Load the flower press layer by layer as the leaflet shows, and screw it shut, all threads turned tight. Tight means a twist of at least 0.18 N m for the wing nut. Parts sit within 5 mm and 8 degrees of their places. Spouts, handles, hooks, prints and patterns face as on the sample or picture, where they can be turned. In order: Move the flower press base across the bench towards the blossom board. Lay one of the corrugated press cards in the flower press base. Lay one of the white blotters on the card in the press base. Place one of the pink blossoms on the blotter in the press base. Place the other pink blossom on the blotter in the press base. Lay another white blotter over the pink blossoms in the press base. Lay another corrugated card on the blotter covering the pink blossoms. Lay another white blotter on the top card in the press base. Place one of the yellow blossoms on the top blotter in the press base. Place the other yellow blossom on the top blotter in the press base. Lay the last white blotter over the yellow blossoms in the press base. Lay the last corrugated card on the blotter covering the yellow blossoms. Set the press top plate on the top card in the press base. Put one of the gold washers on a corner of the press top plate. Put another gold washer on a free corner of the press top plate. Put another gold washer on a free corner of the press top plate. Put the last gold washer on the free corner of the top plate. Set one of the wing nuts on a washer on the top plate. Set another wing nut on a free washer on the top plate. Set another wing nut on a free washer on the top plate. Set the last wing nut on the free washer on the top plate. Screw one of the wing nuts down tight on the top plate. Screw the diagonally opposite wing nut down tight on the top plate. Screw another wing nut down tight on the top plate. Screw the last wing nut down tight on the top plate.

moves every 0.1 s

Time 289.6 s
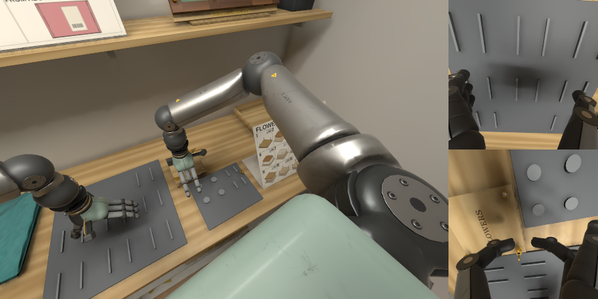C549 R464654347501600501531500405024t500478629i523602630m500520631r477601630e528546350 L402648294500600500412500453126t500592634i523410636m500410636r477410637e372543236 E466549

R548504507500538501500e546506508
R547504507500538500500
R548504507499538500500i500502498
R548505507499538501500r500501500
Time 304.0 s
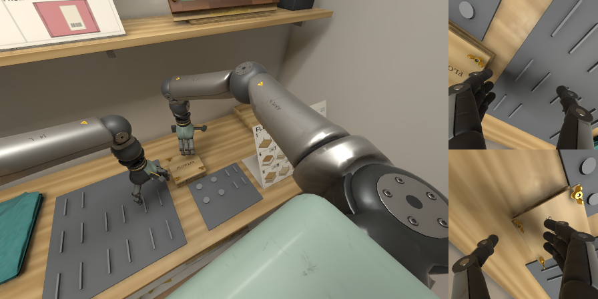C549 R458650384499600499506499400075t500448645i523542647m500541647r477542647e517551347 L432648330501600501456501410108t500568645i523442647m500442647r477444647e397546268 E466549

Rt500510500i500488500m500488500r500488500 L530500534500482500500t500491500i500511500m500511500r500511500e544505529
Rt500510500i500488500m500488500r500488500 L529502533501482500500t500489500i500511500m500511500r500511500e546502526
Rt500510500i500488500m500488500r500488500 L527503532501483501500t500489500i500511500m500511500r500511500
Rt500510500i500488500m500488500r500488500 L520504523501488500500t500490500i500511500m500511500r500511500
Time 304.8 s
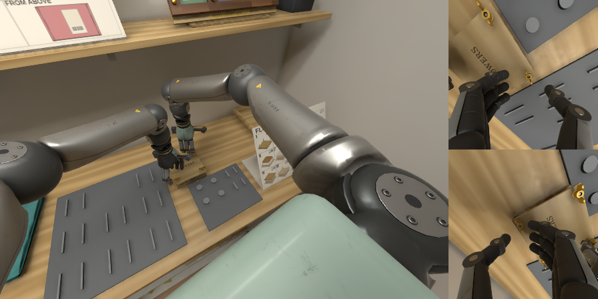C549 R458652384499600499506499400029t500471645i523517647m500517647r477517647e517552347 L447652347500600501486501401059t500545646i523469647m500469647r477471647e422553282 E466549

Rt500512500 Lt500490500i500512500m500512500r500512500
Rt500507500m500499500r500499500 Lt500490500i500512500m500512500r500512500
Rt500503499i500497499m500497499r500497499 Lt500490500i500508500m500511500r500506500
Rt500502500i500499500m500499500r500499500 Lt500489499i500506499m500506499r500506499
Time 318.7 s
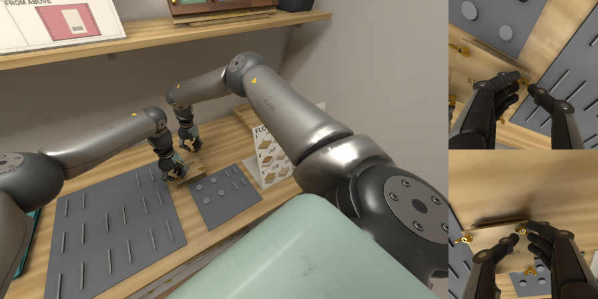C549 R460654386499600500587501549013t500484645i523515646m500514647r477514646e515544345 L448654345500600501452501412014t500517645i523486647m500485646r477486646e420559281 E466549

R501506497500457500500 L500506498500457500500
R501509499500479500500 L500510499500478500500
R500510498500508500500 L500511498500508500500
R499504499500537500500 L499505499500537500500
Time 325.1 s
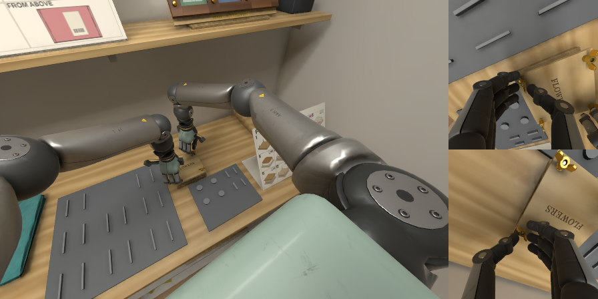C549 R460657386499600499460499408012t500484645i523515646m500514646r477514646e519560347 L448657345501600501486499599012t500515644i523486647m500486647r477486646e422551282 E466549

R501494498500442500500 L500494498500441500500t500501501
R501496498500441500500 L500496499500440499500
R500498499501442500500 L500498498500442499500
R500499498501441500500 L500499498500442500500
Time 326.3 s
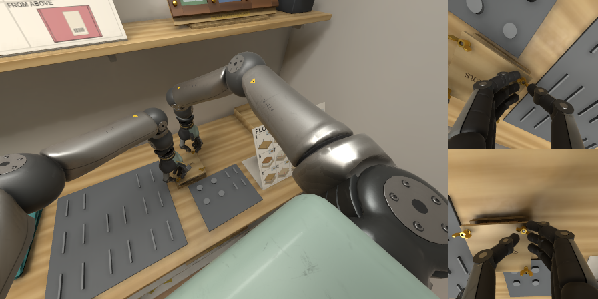C549 R460655386499600499582501558013t500484645i523515646m500515647r477514646e514544345 L448655345500600501461501408012t500516645i523486647m500486647r477486646e420559281 E466549

R500508498501467500500 L500509499500467499500
R499511498501493501500 L500511498500492500500
R500508498500523500500 L500507498500523500500
R501502499500547500500 L500502498501547500500
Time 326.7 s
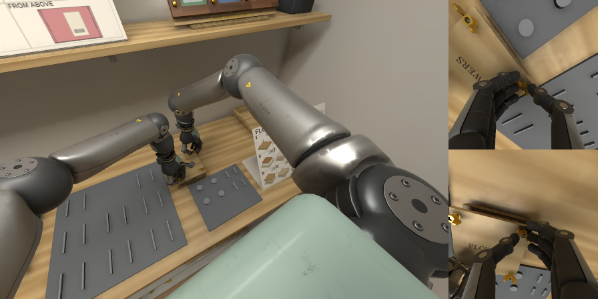C549 R460660386499600499573501569013t500484645i523515646m500515647r477514646e513546345 L449660345501600500474501403012t500516645i523486647m500486647r477486646e421562281 E466549

R500499498500557500500 L500499499501557500500
R500499497500558500500 L499498498500558501500
R500499498500559500500 L499499499500558501500
R500498498499560500500m500499499 L499499499500560500500t500499499m500499500
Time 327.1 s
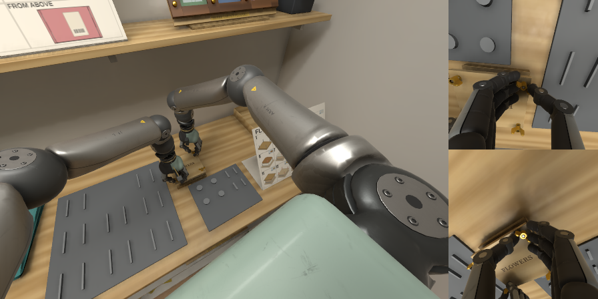C549 R460660386499600500599501487013t500484645i523515646m500515647r477514646e516553346 L448660345500600501409501458013t500517645i523486647m500486647r477486646e422556282 E466549

R500498498499558500500m500498499 L499498499500559500500e507484504
R500499497500559500500t500500499 L499499499500559500500
R500498498500558500500 L500499499500558500500
R500498498500556500500 L500498499500556500500m500501500
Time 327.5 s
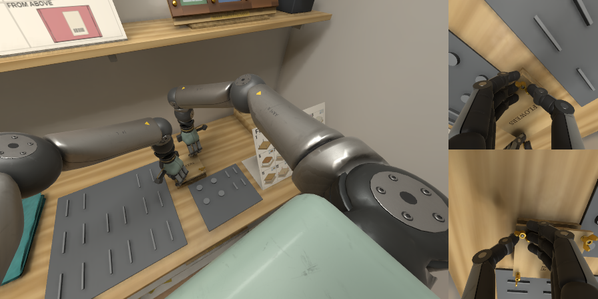C549 R460659386498600499553500415014t500483645i523515646m500515647r477514646e518558347 L448660345501600501410500544014t500516645i523486647m500484647r477486646e425549283 E466549

R500498498500556499500 L500498499500556500500e505495502
R500498498500555499500 L500499499500555500500e503502501
R499499498500555500500 L500500498500555500500m500502499e503502501
R500498498500556500500 L500499498500556501500e503503501
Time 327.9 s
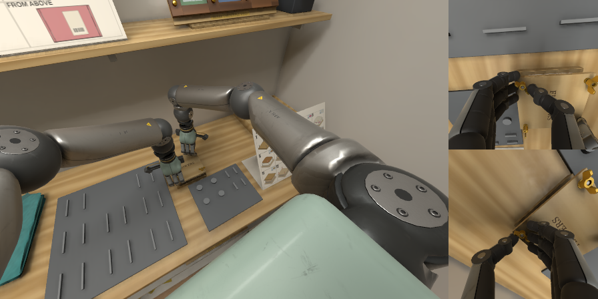C549 R460659386499600499481499402014t500483645i523515646m500515646r477514646e518563346 L448660345501600501464500593014t500516645i523486647m500484647r477486646e426546283 E466549

R500498498500556500500 L500499498500556501500e501504501
R500499498500556500500t500502500 L500499498500557500500e499503501
R500498498500541500500 L499499498500542500500m500502499
R500499497500519500500m500499500 L499499498500519500500
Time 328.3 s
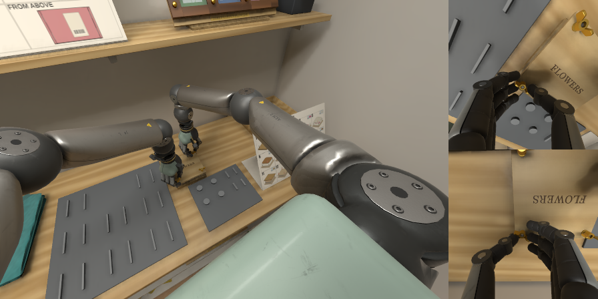C549 R460660386499600499413499451014t500483645i523515646m500514646r477514646e518567346 L448660345501600501549499587014t500516645i523486647m500485647r477486646e426547283 E466549

Lm500503499
Rm500500501 Lt500499500
Rt500502499m500501500
R500497497500484500500 L500497498500484500500e497510500
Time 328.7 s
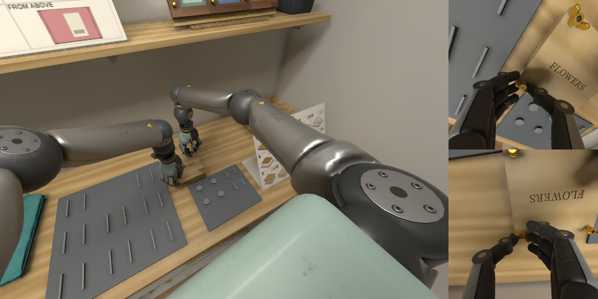C549 R460660386499600499411499455013t500483645i523515646m500514647r477514646e517567346 L448660345501600501552499586013t500516645i523486647m500485647r477486646e426547283 E466549

R500494497500460500500t500503499e497489500 L500494498501460500500
R500491498500446500500 L499492498501446500500
R501489498501442500500t500501500 L499491498500443499500t500501500m500499500
R501492498500441500500t500499500 L500492498500441499500
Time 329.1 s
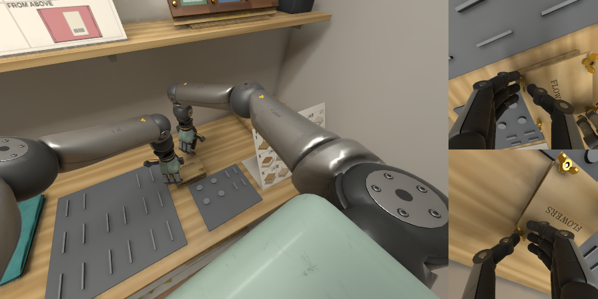C549 R460657386499600500464499407011t500485644i523515646m500515646r477514646e519561347 L448657345501600501481499598011t500516645i523486647m500487646r477486646e422552282 E466549

R502495499500442500500 L501494498500442500500
R501497498500442500500 L501497498500442500500m500499501
R501498498500441500500 L500499498500441500500
R500499498500442500500 L500499498500442500500
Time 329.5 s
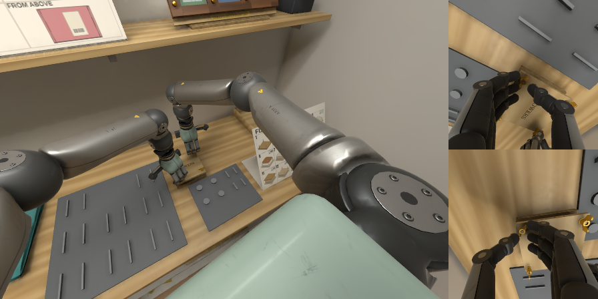C549 R460656386499600499550499413013t500484644i523515646m500515646r477514646e518556347 L448655345500600501412500547014t500517645i523486647m500485647r477486646e420558281 E466549

R500498498501443501500e494487498 L500499498500443499500e501509501
R500499498501444501500 L500499498500444499500e502501500
R501499498500445500500 L500499498500445500500e503499500
R501499498500444500500 L500499498500444500500e502502500
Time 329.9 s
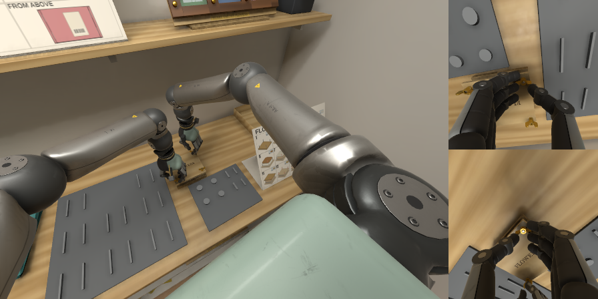C549 R460656386499600499598501481013t500484644i523515646m500515646r477514646e516550347 L448656345501600501407501465014t500517645i523486647m500485647r477486646e420560281 E466549

R500499498501444500500 L500499498500444500500e503501501
R501499498501445500500 L499499498500444500500e503498501
R500501498500445500500 L500501499501444500500
R501504499500450500500 L501504498501450500500
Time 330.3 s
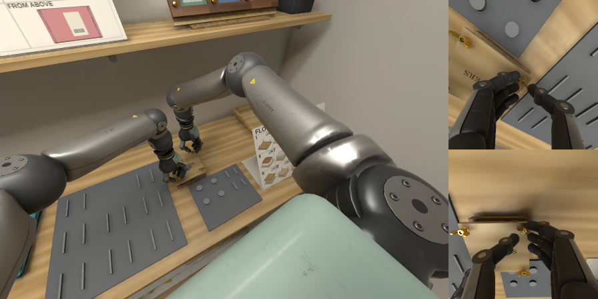C549 R460656386499600499585501552013t500484644i523515646m500515646r477514646e514544345 L448656345500600501455501411014t500517645i523486647m500485647r477486646e420561280 E466549

R500508499500472500500e493507498 L500509498500472500500
R500510498500499500500e497517500 L499511499500499500500
R500507498500529500500 L500507499500529500500
R500501499500550500500 L500501498500550500500
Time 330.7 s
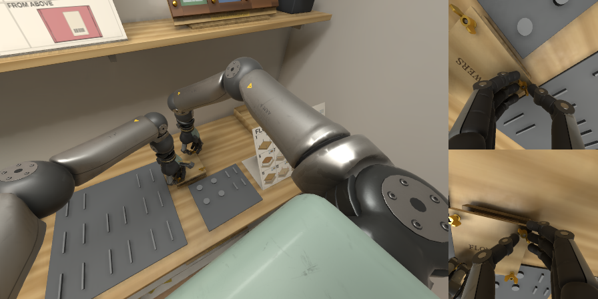C549 R460660385499600499575501566013t500484644i523515646m500515646r477514646e514548345 L448660345500600501471501404014t500517645i523486647m500485647r477486646e421564280 E466549

R500498498500558500500 L500498498500558500500
R500499497500559500500m500499500 L499498498500558500500
R500499497500559500500 L499499498500559500500t500499500e506484503
R500499497500559500500 L499499499500559500500
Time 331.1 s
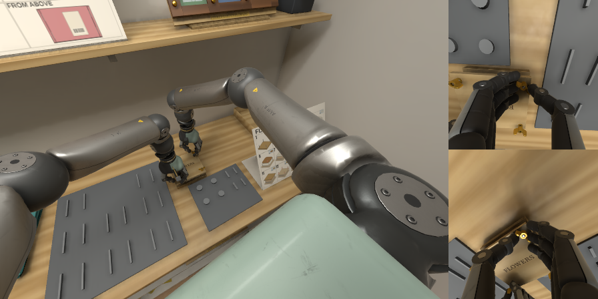C549 R460660386499600499600501493014t500484645i523515646m500515647r477514646e516554346 L448660345501600501412501453014t500517645i523486647m500485647r477486646e422558281 E466549

R500499497500558500500 L499498499500558500500m500501499
R499498498500559500500m500499500 L500499499500559500500t500499500
R499498498499559500500 L500499499501559500500
R500499498499558500500 L499499499501559500500e509483502
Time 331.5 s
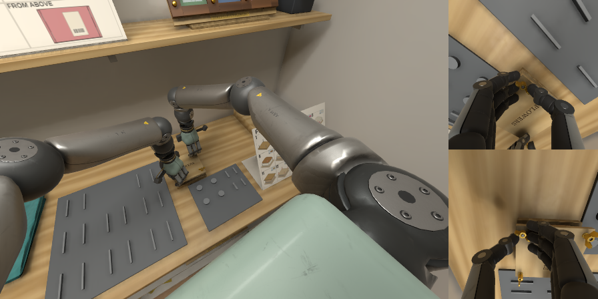C549 R460660386498600499548500412014t500484645i523515646m500515647r477514646e518560347 L448660345501600501413500549013t500516645i523486647m500485646r477486646e424551282 E466549

R500499498500557499500 L499499498500557501500t500499500e509487503
R500498498500556500500 L500498498500556501500m500501500e506498501
R500498498500557500500t500500501m500498499 L500499498500557500500e502501501
R500498498500556500500 L500499498500556500500e502502501
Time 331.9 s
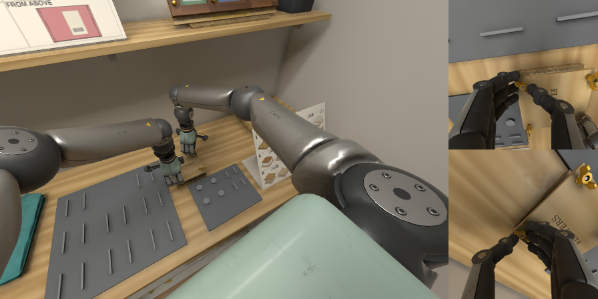C549 R460660386498600499475499403014t500483645i523515646m500515647r477514646e518564346 L448660345500600501470499596014t500516645i523486647m500485647r477486646e425547283 E466549

R500499498500555500500e494510497 L499499498500555500500e503503501
R500500498500551500500t500502500 L500500498500552500500e500506500
R501497498500514500500m500499500e497499501 L501497498500514500500e494515498
R501493498500468500500t500502499 L500493499500467500500m500502500
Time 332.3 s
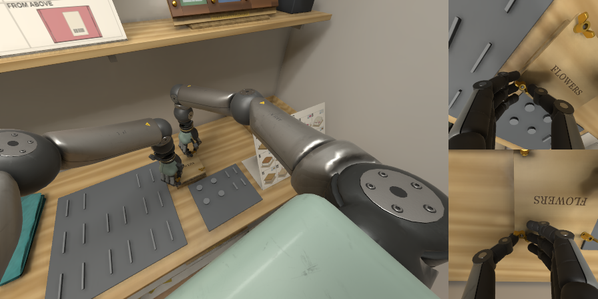C549 R460660386499600499420499441013t500483646i523515646m500514646r477514646e518566346 L448659345501600501537499593014t500516645i523486647m500485647r477486646e424549282 E466549

R500490497500446500500t500502499m500501500 L499492497500446500500
R500490497500441500500t500500499 L500490497500442500500m500501500
R501492498501441500500 L500492498500442500500m500499500
R501495498501443500500 L500496498500443500500t500501500m500499500
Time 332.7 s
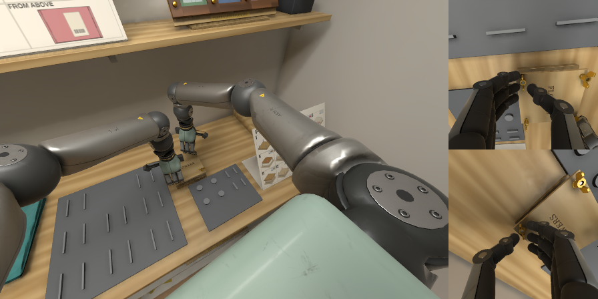C549 R460657386499600499480499402012t500484645i523515646m500514646r477514646e519560347 L448656345500600501466499594012t500516645i523486647m500486647r477486646e421555281 E466549

R501497498500443500500 L500497498500442500500e500512499
R500498498500441500500e492487498 L500498498500441500500
R500499498500443500500 L500499498500443500500
R501499498501444500500 L500499498501443500500e501506500
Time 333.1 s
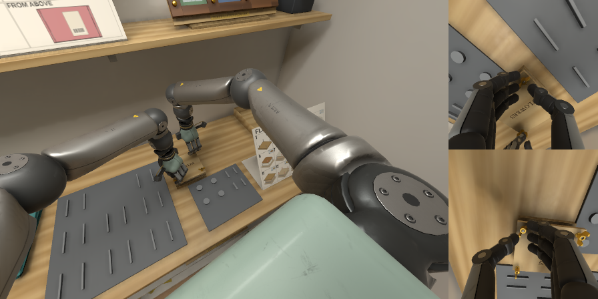C549 R460656385499600499571500429013t500484645i523515646m500514646r477514646e517554347 L448655345500600501403500523013t500517645i523486647m500486647r477486646e420560281 E466549

R501499498501444500500 L500499498501444500500e502500501
R501499498500444500500 L500499498500444499500t500499500e502500501
R500498499500444500500 L500500498500444499500e502501500
R500499499500444500500 L499499499500444500500e503503500
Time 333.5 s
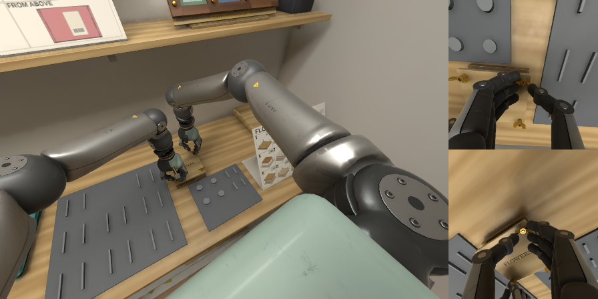C549 R460656386499600499600501506013t500484645i523515646m500514646r477514646e516548346 L448656345501600501418501442013t500516645i523486647m500486647r477486646e420560281 E466549

R500499499500444500500 L500499499501443500500e503501502
R500502498500444501500 L501502498500444500500e504500500
R501504498501455501500 L500505498500455500500e505502501
R501510498501477500500e495509500 L500509499500477500500e506503501
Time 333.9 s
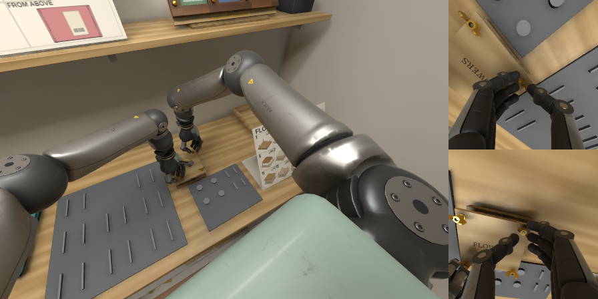C549 R460657386499600499565501576013t500484645i523515646m500515646r477514646e514544345 L448657345500600501484501401013t500516645i523486647m500486647r477486646e420560281 E466549

R500510498500505500500e496518500 L499510498500502500500e505499501
R500506498499534500500 L499506498501525500500e503495503
R499499499500552500500 L499500499501538500500e503491503
R500498498500559500500 L500498498500543500500
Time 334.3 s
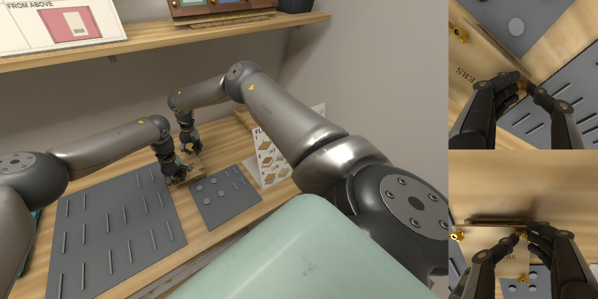C549 R460660386499600499584502554014t500484645i523515646m500515646r477514646e515550346 L448660345500600501465501407013t500516645i523486647m500486647r477486646e421558281 E466549

R500499497500559500500m500499500 L500498498500543500500
R500499497500558499500 L499499499500543500500
R500499498500559499500m500498500 L499499499500544500500
R500499497500558500500 L499498499500543500500t500500499
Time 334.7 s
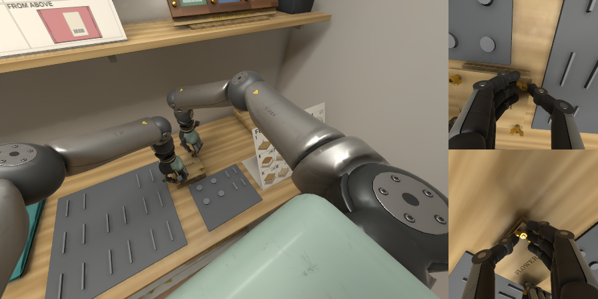C549 R460660386499600499591501458014t500484645i523515646m500515647r477514646e516556346 L448660345501600501411501455014t500516645i523486647m500485647r477486646e423554282 E466549

R500498497500560500500 L499498499500544500500e505497501
R499498498500560500500 L500499499501544500500e502500501
R499499498500558500500 L500499499501543500500t500499499e502501501
R499499498500558500500e497514498 L499499499500543501500e503502501
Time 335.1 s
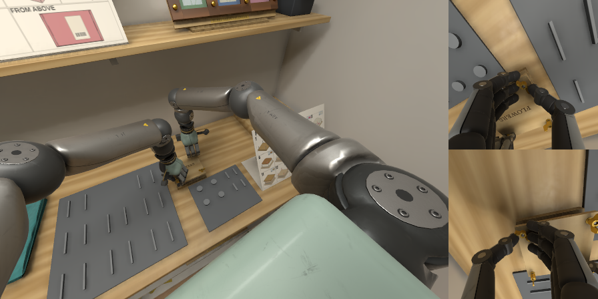C549 R460662386499600500524500403014t500483645i523515646m500515647r477514646e517563346 L448662345501600501402501519014t500517645i523486647m500485647r477486646e423554282 E466549

R500499498500559500500t500501500 L500500498500544501500e502504502
R500498499499559500500m500499500 L501499498500544500500e501502501
R500498498499559500500 L500498499500544500500t500498500e502501501
R500498497500559500500t500501500 L500499498500544500500e503501501
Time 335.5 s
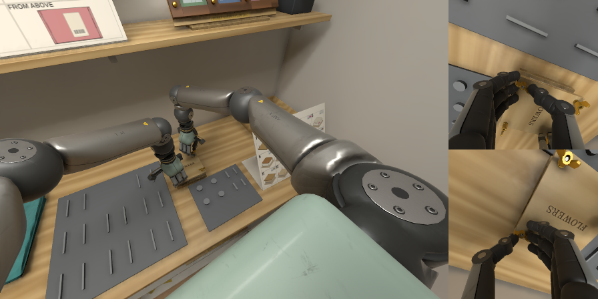C549 R460661386499600499448498414014t500483645i523515646m500515647r477514646e518566346 L448660345501600501429500570014t500517644i523486647m500485647r477486646e423552282 E466549

R501498498500548500500t500502500 L500498498500535500500
R501499498500525500500 L500499498500518500500m500501499
Lt500499500m500502499
Rm500499499
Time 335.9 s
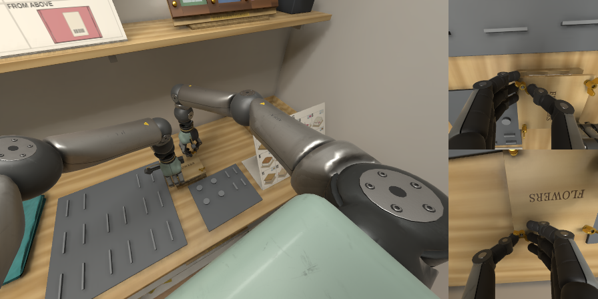C549 R460660386499600499411498455013t500483645i523515646m500514647r477514646e518568346 L448660345501600501462499593014t500516645i523486647m500485647r477486646e424551282 E466549

L500499499500500500500
Rt500503499
hold
R500497497500489500500e496494499 L500499498m500503499
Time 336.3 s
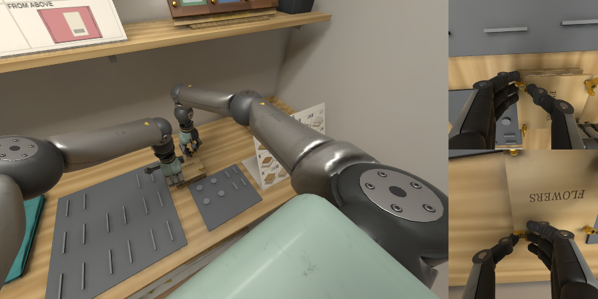C549 R460660386499600499411499454013t500483645i523515646m500514646r477514646e518568346 L448660345501600501462500593013t500516645i523486647m500485647r477486646e424551282 E466549

R500495497500466500500e496486500
R500492498501448500500m500500501e496483501
R501490498501442500500m500501500
R502491498500442500500t500499500m500501500
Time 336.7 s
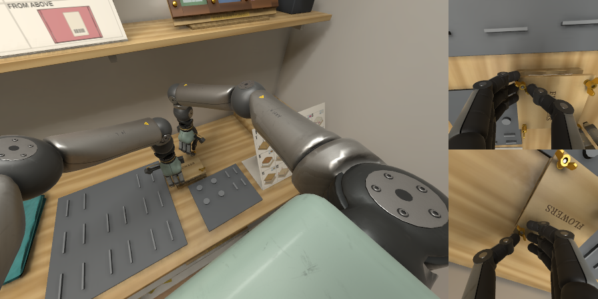C549 R460658386499600499449499414011t500485645i523515646m500514647r477514646e519561347 L448660345501600501462500593013t500516645i523486647m500485647r477486646e424551282 E466549

R501494498500440500500 Lt500500501
R500496499501441500500 Lm500503499
R500497498501441500500
R501499498500441500500
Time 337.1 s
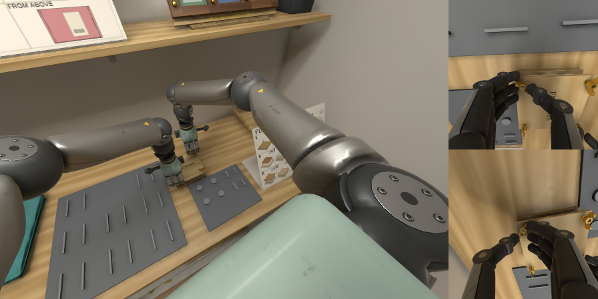C549 R460656386499600499536500407012t500484645i523515646m500515646r477514646e518556347 L448660345501600501462500593013t500516646i523486647m500485647r477486646e424551282 E466549

R501499498500442500500e492488497 Lt500500499
R501499499501442500500
R500499498501441500500
R500499498500441500500 Lm500503499
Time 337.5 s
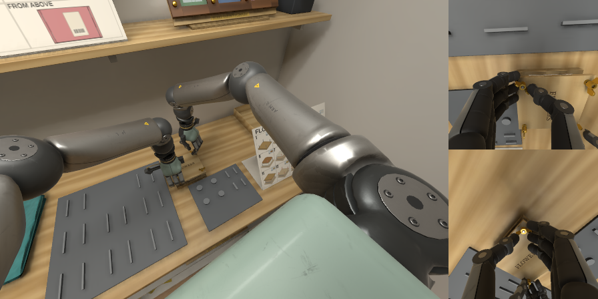C549 R460656386499600499598501480013t500484645i523515646m500515646r477514646e516550346 L448660345501600501462500593014t500516645i523486647m500485647r477486646e424551282 E466549

R500499499500443500500
R501500498500444500500
R500501498500444500500e494495498 Lm500504500
R500503499500450501500
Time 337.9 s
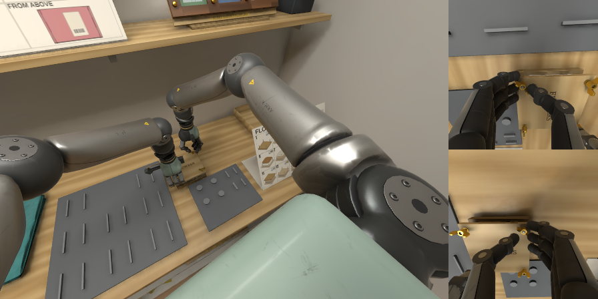C549 R460656386499600499579501561013t500484645i523515646m500515646r477514646e514545345 L448660345501600501462500593013t500516645i523486647m500485647r477486646e424551282 E466549

R500508498500472500500
R500510498501498500500e498518500 Lm500503499
R499507498500525500500e503529503
R501502499500544500500e504526503
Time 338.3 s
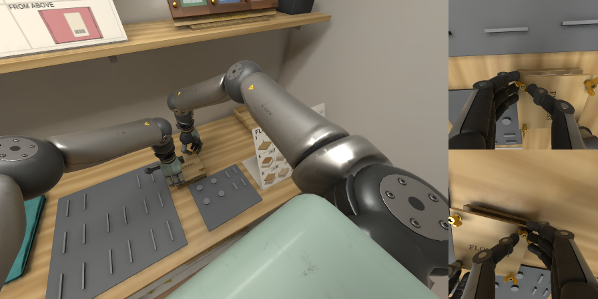C549 R460660386499600499568501573013t500484645i523515646m500515646r477514646e515551346 L448660345501600501462500593013t500517645i523486647m500486647r477486646e424551283 E466549

R501499498500550500500 Lm500503498
R500498498500551500500
R500498498500551500500 Lt500499500
R500498497500551500500m500498500
